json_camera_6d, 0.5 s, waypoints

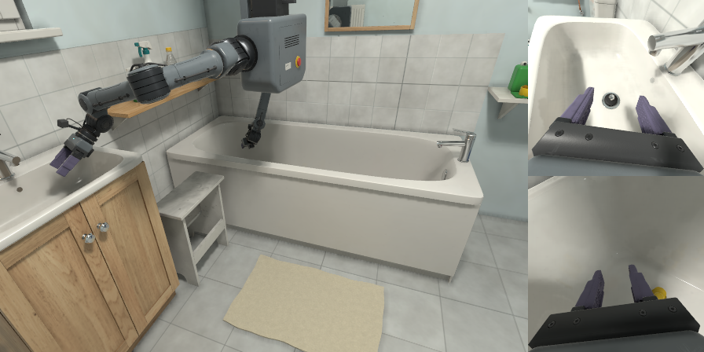R -117 -206 1978, -28 16 95, 92 -23 31, 45. L -697 -28 1004, -55 81 -20, -70 -32 63, 76. Base. Camera 1309, -5 -86 -50
{"right": {"position": [-0.117, -0.206, 1.978], "rotation": [-0.273, -0.958, 0.087, 0.922, -0.235, 0.309], "gripper": 0.045}, "left": {"position": [-0.697, -0.028, 1.004], "rotation": [-0.449, -0.489, -0.748, -0.703, -0.323, 0.633], "gripper": 0.076}, "base": [0.000, 0.000, 0.000]}

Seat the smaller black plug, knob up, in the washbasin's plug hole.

{"done": true}
